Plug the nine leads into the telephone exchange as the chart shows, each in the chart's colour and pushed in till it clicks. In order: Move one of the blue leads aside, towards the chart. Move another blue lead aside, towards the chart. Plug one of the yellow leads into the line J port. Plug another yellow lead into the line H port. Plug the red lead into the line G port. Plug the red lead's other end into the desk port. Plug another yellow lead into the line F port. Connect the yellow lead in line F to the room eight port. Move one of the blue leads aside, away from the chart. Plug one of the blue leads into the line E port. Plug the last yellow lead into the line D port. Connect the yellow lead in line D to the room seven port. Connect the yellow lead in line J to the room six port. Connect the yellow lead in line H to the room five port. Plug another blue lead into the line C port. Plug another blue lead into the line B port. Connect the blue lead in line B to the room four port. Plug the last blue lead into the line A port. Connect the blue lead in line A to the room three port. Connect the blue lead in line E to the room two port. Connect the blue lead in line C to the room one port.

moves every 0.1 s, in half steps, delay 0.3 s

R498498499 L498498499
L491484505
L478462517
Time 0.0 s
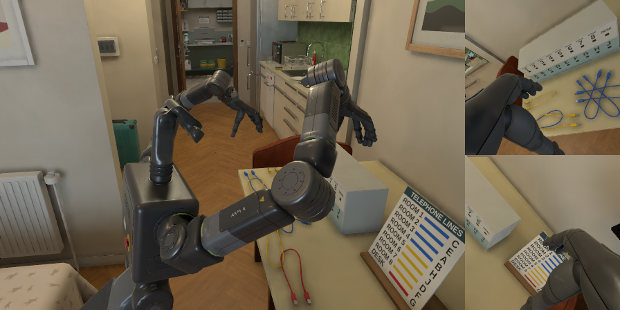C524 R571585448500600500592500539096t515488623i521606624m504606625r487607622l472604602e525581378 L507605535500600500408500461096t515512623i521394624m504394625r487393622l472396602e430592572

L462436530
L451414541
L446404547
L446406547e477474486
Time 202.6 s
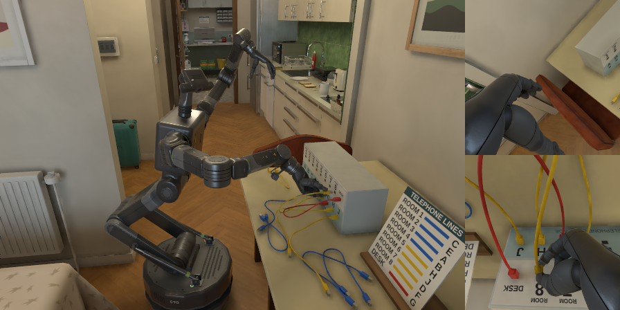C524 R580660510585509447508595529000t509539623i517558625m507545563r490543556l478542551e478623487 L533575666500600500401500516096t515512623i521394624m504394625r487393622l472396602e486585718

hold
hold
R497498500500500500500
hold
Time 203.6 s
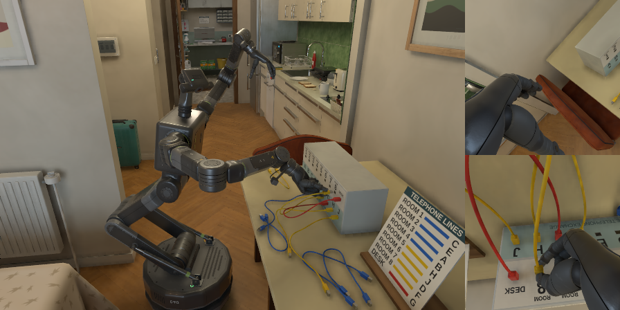C524 R580660509586510450513591539000t510539623i517558625m507545563r490543556l478542551e474625484 L533575666500600500401500516096t515512623i521394624m504394625r487393622l472396602e486585718

R506496500
R507496502
R507496502
R504498502
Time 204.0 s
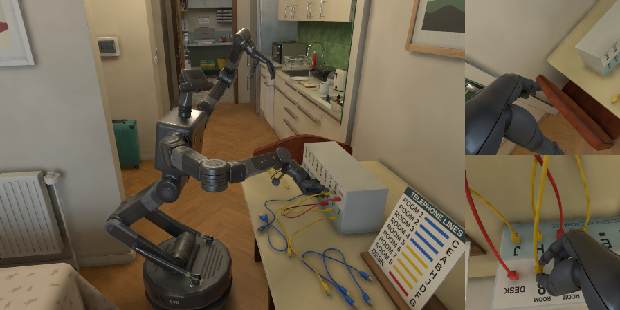C524 R582660509586507449514592537000t510539623i517558625m507545563r490543556l478542551e476626485 L533575666500600500401500516096t515512623i521394624m504394625r487393622l472396602e486585718

R503496500
hold
hold
hold
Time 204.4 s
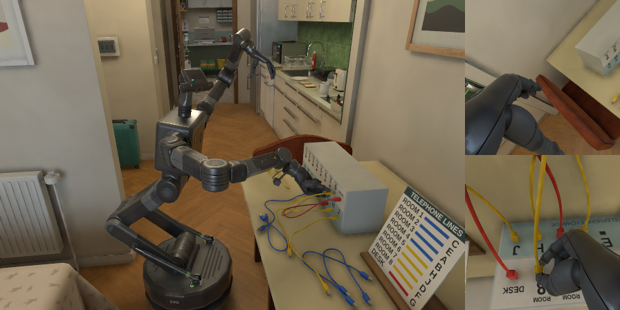C524 R583661510586508449514592537000t510538623i517558625m507545563r490543556l478542551e477626485 L533575666500600500401500516096t515512623i521394624m504394625r487393622l472396602e486585718

R503494500t510533484i506468483
R507492502499500501500t510537479i507464478
R510492502t511538479i508463478
R511492503500500503500
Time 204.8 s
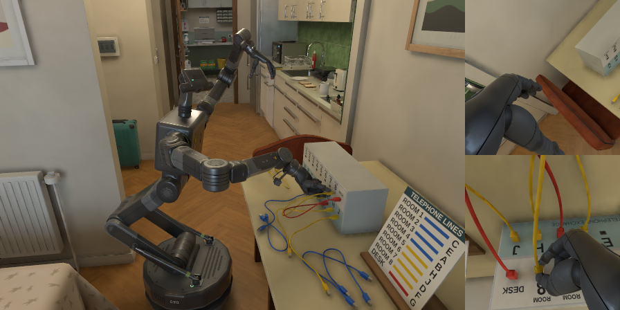C524 R584661510586508449514592537000t510539623i517558625m507545563r490543556l478542551e477626485 L533575666500600500401500516096t515512623i521394624m504394625r487393622l472396602e486585718

R514492503498498504500t512538479i507463478
R517492503498496504500
R516492502
R518492502499498501500
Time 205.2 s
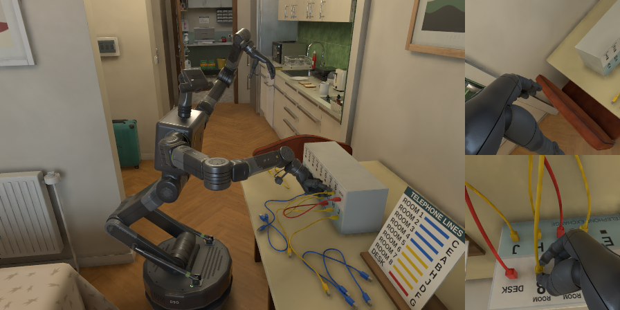C524 R585660510585510449511592537000t509539623i516557625m507545563r490543556l478542551e478625487 L533575666500600500401500516096t515512623i521394624m504394625r487393622l472396602e486585718

hold
hold
hold
R503496500t509535481i506466480e496490498
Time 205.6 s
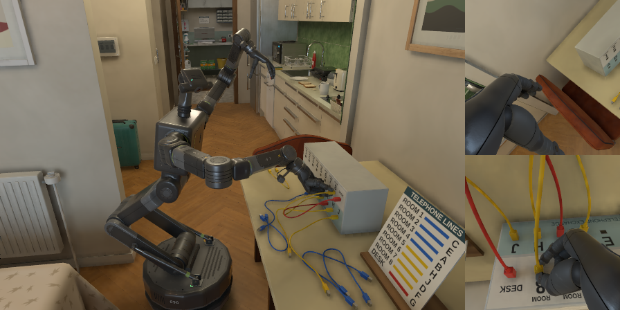C524 R586660510586512450508593536000t510539623i517558625m507545563r490543556l478542551e480625488 L533575666500600500401500516096t515512623i521394624m504394625r487393622l472396602e486585717

R494496500t507526488i504474487e492492494
R494496500t503509497i501491497
R496496501t501500500i500501500
R496496501t501499500
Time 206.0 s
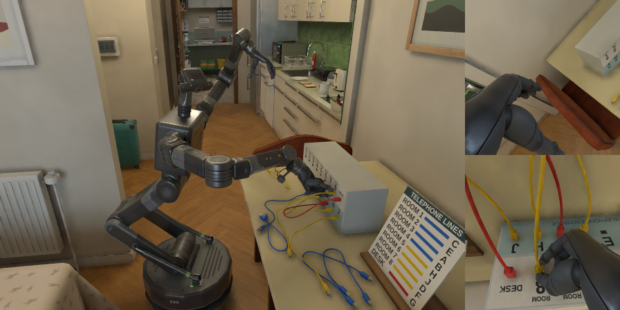C524 R586660510586512450508593536000t510539623i517558625m507545563r490543556l478542551e480624488 L533575666500600500401500516096t515512623i521394624m504394625r487393622l472396602e486584718

Rt501499500i500501500
Rt501498500i500501500
Rt501493500i499505500m500500502r500499501l500499501
Rt503490500i499509499m500499505r500499502l500500503
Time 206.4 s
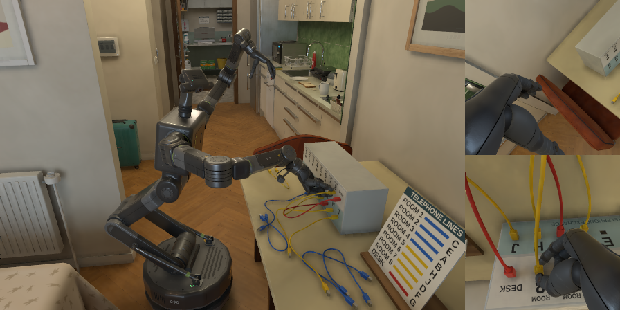C524 R586660510586511450509593536001t510537624i517561626m507545563r490543556l478542551e479624487 L533575666500600500401500516096t515512623i521394624m504394625r487393622l472396602e486585718

R497498500t503492501m500498507r500500505l500499504
Rt503496501i499502500m500499507r500499504l501497504
Rm500500506r500499507l501498505
hold
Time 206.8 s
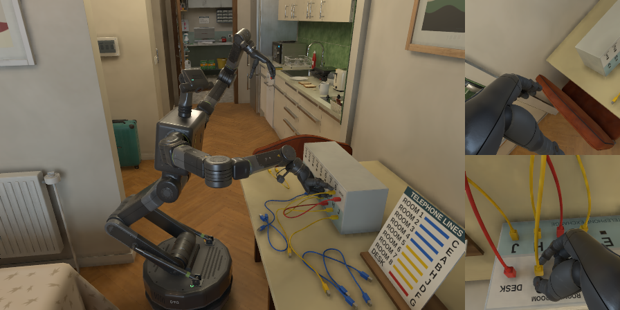C524 R585660510586511450509593536013t513528624i516568625m507544568r490542558l478541554e479624487 L533575666500600500401500516096t515512623i521394624m504394625r487393622l472396602e486585718

R494498500t501500500r500499504
R484496507r500500502l501500502
R469492513m499500501
R446486518500498500500
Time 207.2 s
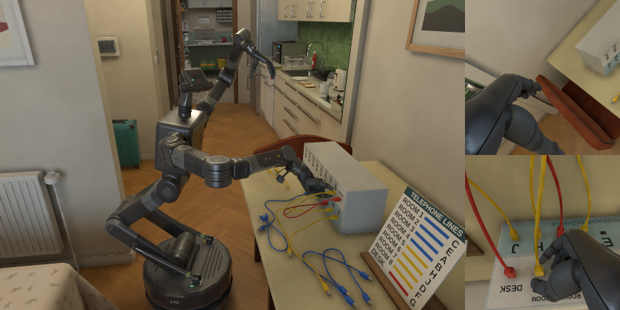C524 R585660510586511450509593536014t514527625i515567625m507544573r490541564l478539558e479624487 L533575666500600500401500516096t515512623i521394624m504394625r487393622l472396602e486585718

R425482519500494500500
R411476508500490500500
R405472496500486500500
R405472490500486500500
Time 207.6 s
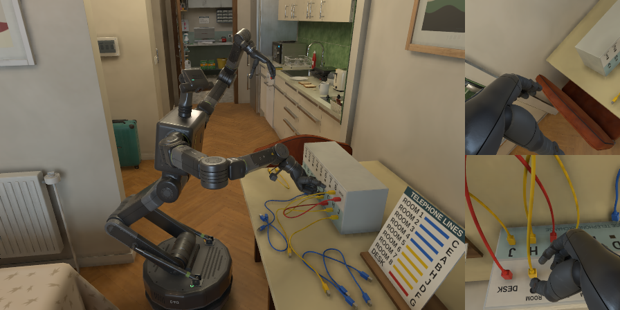C524 R577659513587511452508593536014t515527625i515567625m506544574r490541566l479539560e476623485 L534575666500600500401500516096t515512623i521394624m504394625r487393622l472396602e486585718

R410472489500486500500
R424474490500486500500
R442482491501490501500
R469490496
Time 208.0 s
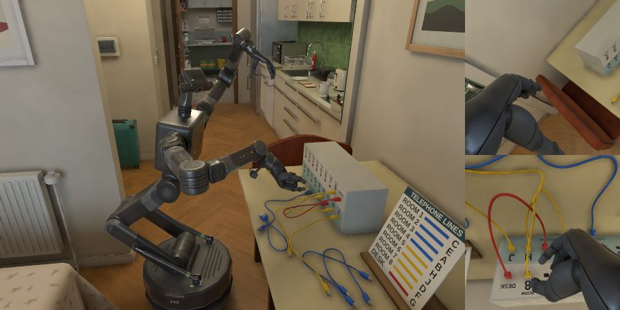C524 R557653513591511460505593537014t515527625i515567625m506544574r490541566l479539560e460623476 L533575666500600500401500516096t515512623i521394624m504394625r487393622l472396602e486585718

R489494500500498500500
hold
hold
R496500501511508500500t500497500i499502500e503492503
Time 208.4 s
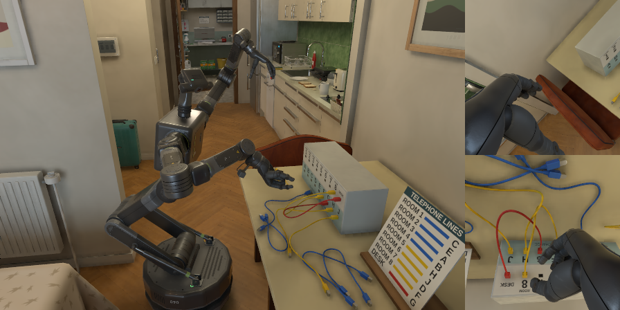C524 R547650512593512466502593538014t515527625i515567625m506544574r490541566l479539560e447623472 L533575666500600500401500516096t515512623i521394624m504394625r487393622l472396602e486585718

R490502504524518502500t500492500i499508500
R486504505535526505500i500507500
R481504507544532508500
R481500507549536508500i500502500
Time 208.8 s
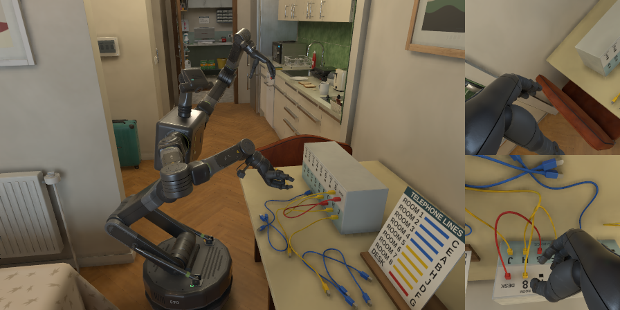C524 R547650512592514463503590542016t515525625i515568625m506544574r490541566l479539560e446623472 L533575666500600500401500516096t515512623i521394624m504394625r487393622l472396602e486585718

R480500505549538508500
R482498504548540510500
R482498504545538510500
R483496505545538510500
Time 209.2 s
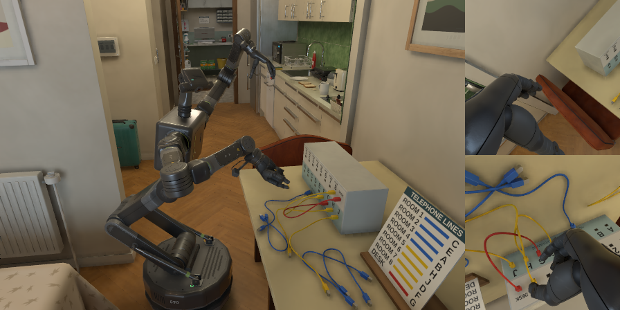C524 R543652513580533450512573568025t515519625i515575625m506544574r490541566l479539560e446623472 L533575666500600500401500516096t515512623i521394624m504394625r487393622l472396602e486584718

R482496504545540510500
R482498504545540510500
R482500504545540510500
R483504502544540511500
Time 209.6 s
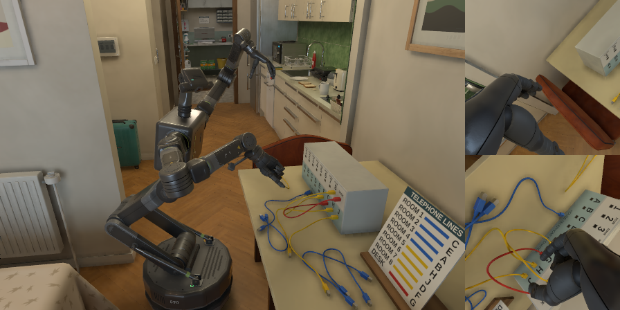C524 R538653514561557445530548583026t515519625i515575625m506544574r490541566l479539560e446623472 L533575666500600500401500516096t515512623i521394624m504394625r487393622l472396602e486584718

R483506502542540512500e490498498
R483512502542542512500e482498495
R482516501542542512500
R482522501542542512500
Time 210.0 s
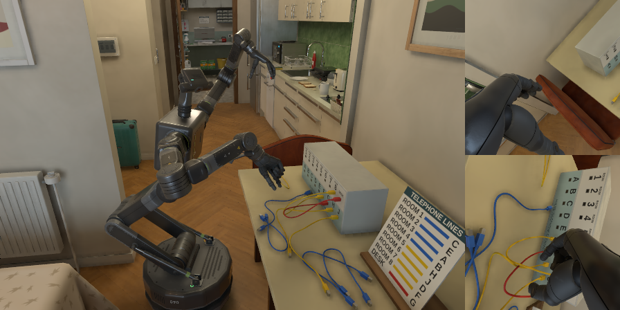C524 R534655514539579452552524582026t515519625i515575625m506544574r490541566l479539560e444623471 L533575666500600500401500516096t515512623i521394624m504394625r487393622l472396602e486584718

R482526501541542514500
R482532501541542514500
R482538501542542515500
R483542500539542515500
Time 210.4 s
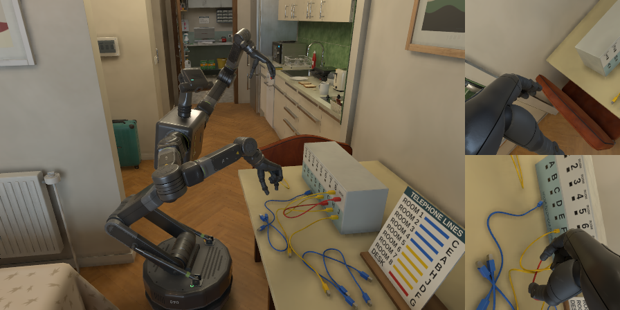C524 R529660515516595473577505563026t515519625i515575625m506544574r490541566l479539560e439625470 L533575666500600500401500516096t515512623i521394624m504394625r487393622l472396602e486584718

R483542500535538514500
R486536500527530511500
R490524501518520508500
R496510501510510505500
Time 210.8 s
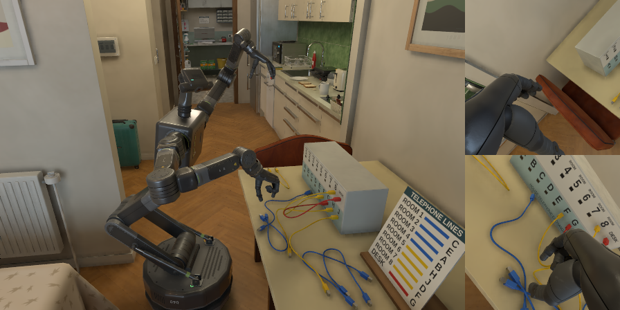C524 R525670516501600500593499537026t515519625i515575625m506544574r490541566l479539560e434627470 L533575666500600500401500516096t515512623i521394624m504394625r487393622l472396602e486584718

hold
hold
hold
hold
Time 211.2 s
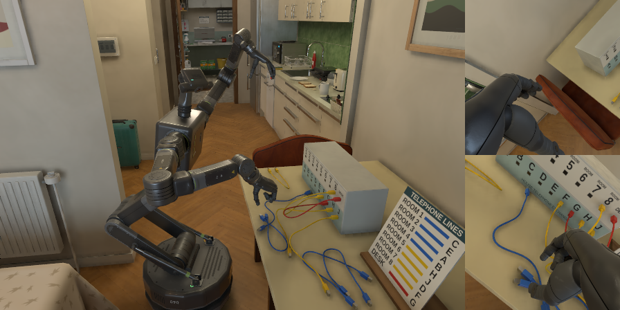C524 R524673517497600509596500528026t515519625i515575625m506544574r490541566l479539560e432628469 L533575666500600500401500516096t515512623i521394624m504394625r487393622l472396602e486584718

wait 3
R500510500t500503500i500498500
R500522500499498499500t501509499i501492499m500500499r500500499l500500499
R500532497t500503500i500498500m501500500r500499500l500500499
R502538496500496500500t500499500l501500500
R502540496500496500500i499502500m500500501r500500501l500500501
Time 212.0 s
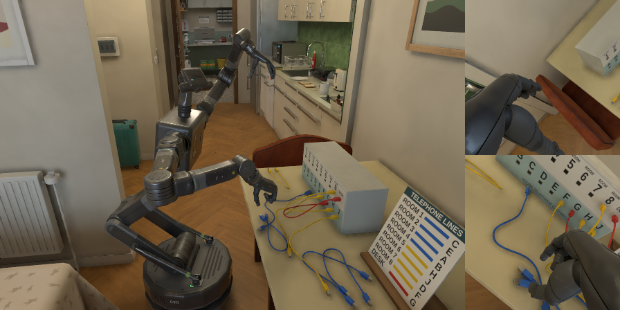C524 R524675517497600509596500529024t515520625i515574625m506544574r490541566l479539560e432628469 L533575666500600500401500516096t515512623i521394624m504394625r487393622l472396602e486584718

R500538497t500498500
R500536497
R499530499500498500500
R499522501
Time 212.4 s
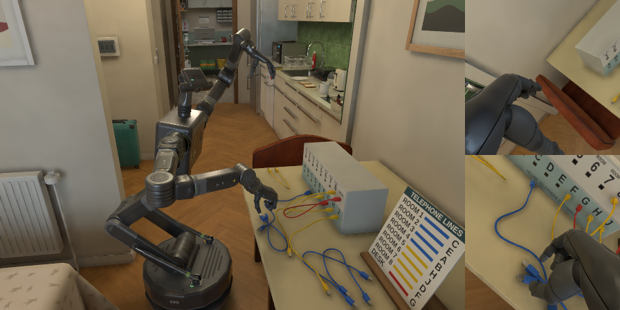C524 R524683516497600508595500531022t515522624i515572625m506544574r490540566l479539560e433630469 L533575666500600500401500516096t515512623i521394624m504394625r487393622l472396602e486584718

R499512501
R499504501
hold
hold
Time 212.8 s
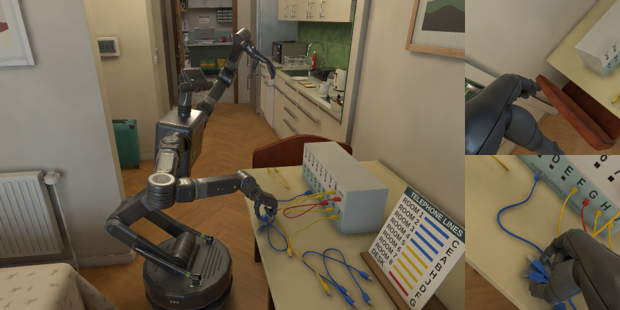C524 R524690515497600508595500532022t515521624i515572625m506544575r490540567l478539560e433631470 L533575666500600500401500516096t515512623i521394624m504394625r487393622l472396602e486584718

Rt500503500i500498500
Rt500505500i500496500
Rt500505500
Rt500505500i500496500
R500498500t500504500i500496500
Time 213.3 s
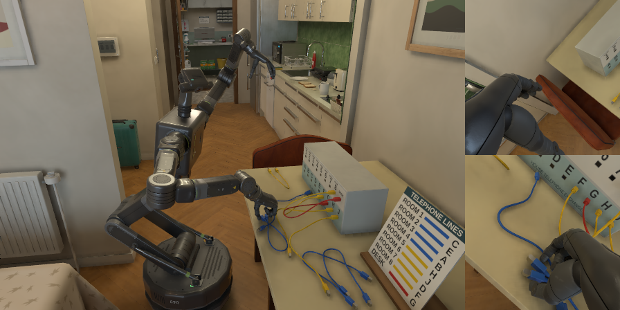C524 R524690515497600508595500532020t515523624i515572625m506544575r490540567l478539560e433631470 L533575666500600500401500516096t515512623i521394624m504394625r487393622l472396602e486584718

Rt500504500i500496500
Rt500502499i500498499r500500499
Rt501510497i501491497m500500498r500500498l501500498
Rt502518494i503482494m500500497r500500497l501500497
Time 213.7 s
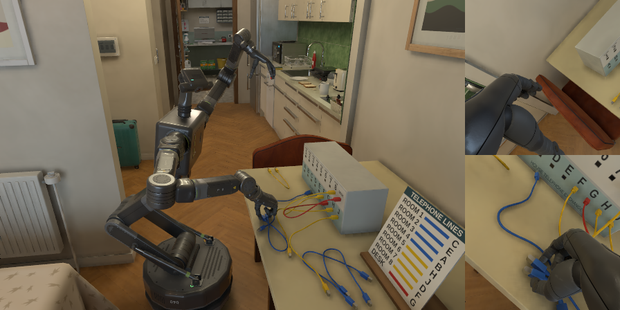C524 R524690515497600508595500532012t515528625i515567625m506543574r490540567l478539560e433631470 L533575666500600500401500516096t515512623i521394624m504394625r487393622l472396602e486584718

Rt502524491i503477492m500500497r500500497
Ri503478492m500500497r500500497l501500497
Rt502524491i504478492m500500497r500500497
Ri504477492m500500497r500500497l501500498
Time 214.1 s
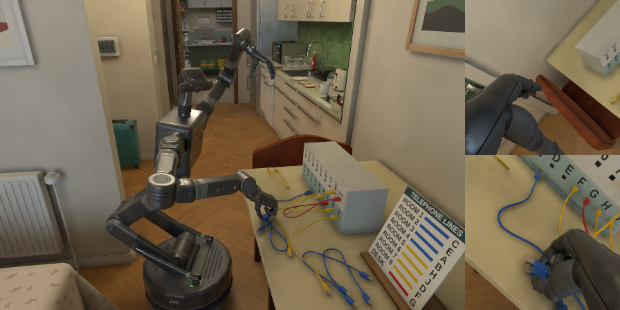C524 R524690515497600508595500532008t515531623i516564624m506544572r490540564l479539558e433631470 L533575666500600500401500516096t515512623i521394624m504394625r487393622l472396602e486584718

Rm500500497r500500497l500500498
Ri503477491m500500497l500500498
Rm500500497r500501497l500500498
Rm500500497l500501498
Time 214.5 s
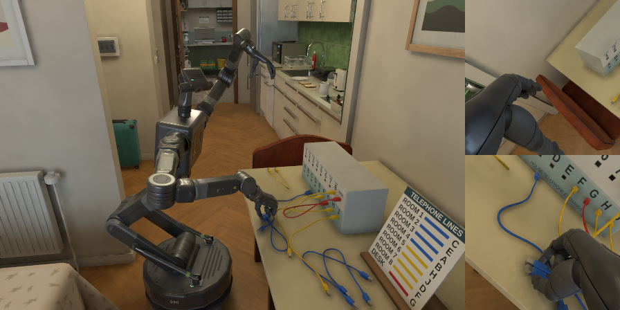C524 R524690515497600508595500532008t515532623i516564625m506544569r490540561l479539555e433631470 L533575666500600500401500516096t515512623i521394624m504394625r487393622l472396602e486584718

Rt503523491m500500497r500501498
Rm500501498r500501498l500501499
Rm500501498l500501499
Rm500501499r499501499l500501499
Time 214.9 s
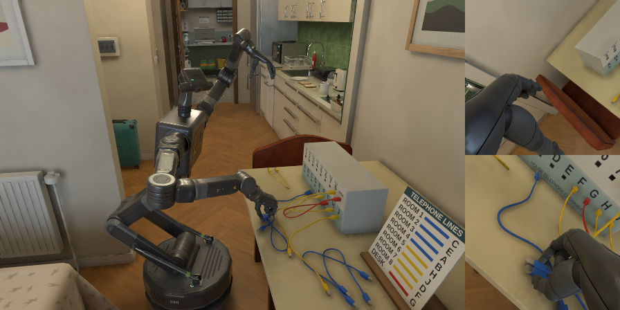C524 R524690515497600508595500532008t515531623i517564625m506544565r490541558l479540552e433631470 L533575666500600500401500516096t515512623i521394624m504394625r487393622l472396602e486584718

Rt504523491r499502499l500501499
hold
hold
hold
hold
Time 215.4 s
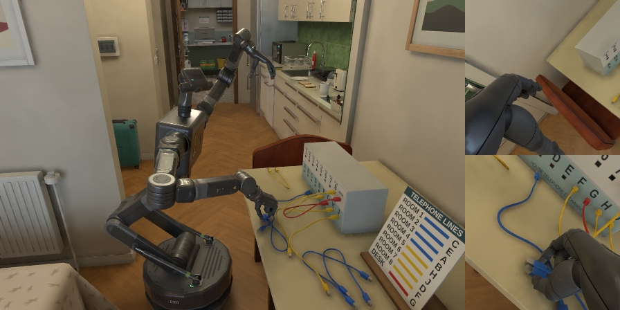C524 R524690515497600508595500532008t515532623i517564625m506545563r490542556l478541551e433631470 L533575666500600500401500516096t515512623i521394624m504394625r487393622l472396602e486584718

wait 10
Rt504523492
hold
hold
Rt503523491
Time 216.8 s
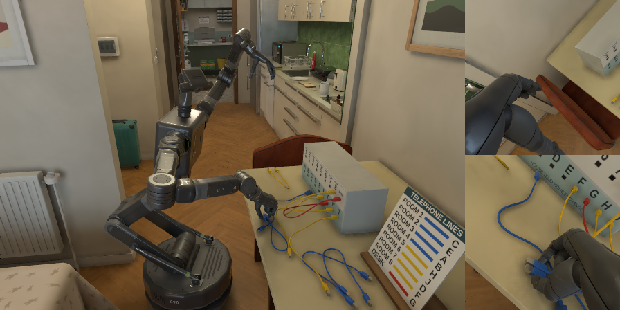C524 R524690515497600508595500532008t516532623i517564625m506545563r490543556l478542551e433631470 L533575666500600500401500516096t515512623i521394624m504394625r487393622l472396602e486584718

hold
hold
hold
hold
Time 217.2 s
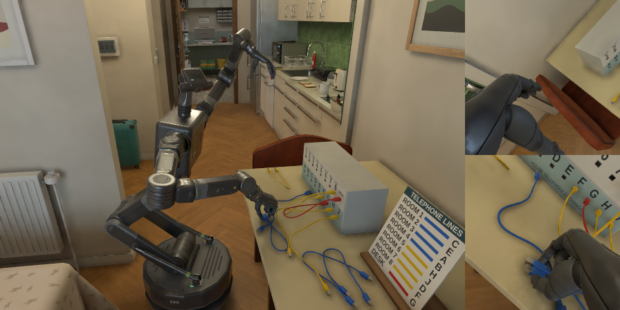C524 R524690515497600508595500532008t516531624i517564625m506545563r490543556l478542551e433631470 L533575666500600500401500516096t515512623i521394624m504394625r487393622l472396602e486584718

hold
hold
hold
hold
hold
hold
hold
hold
hold
hold
hold
Rt503524491i503476490
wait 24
Rt502524491
hold
hold
Rt503524491
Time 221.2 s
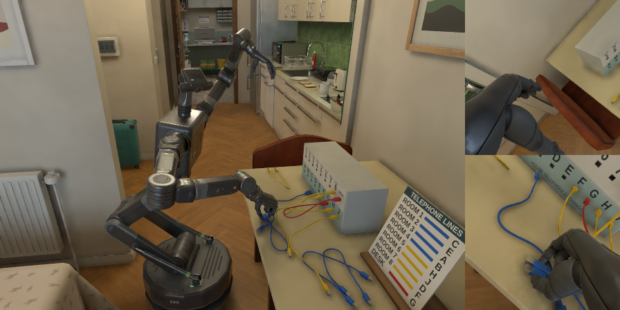C524 R524690515497600508595500532008t517532624i516564625m506545563r490543556l478542551e433631470 L533575666500600500401500516096t515512623i521394624m504394625r487393622l472396602e486584718

hold
hold
hold
hold
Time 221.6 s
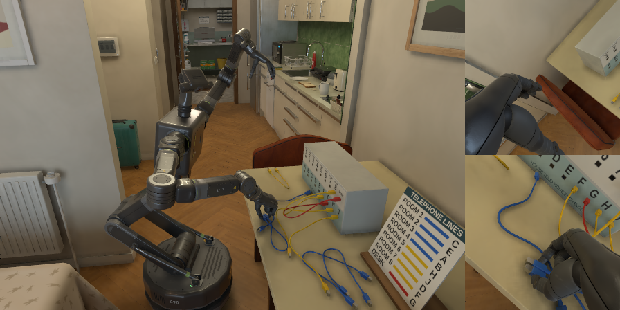C524 R524690515497600508595500532008t516532624i516564625m506545563r490543556l478542551e433631470 L533575666500600500401500516096t515512623i521394624m504394625r487393622l472396602e486584718

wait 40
R499472499500502500500i503475490
R499442499500504500500t503525490i503474489
R500414497499508499500i505475489
R500396500500510500500t503525490i502474489
R501384504500510500500t508525490i492475488e507476499
R503384511500508500500t511524490e518472502
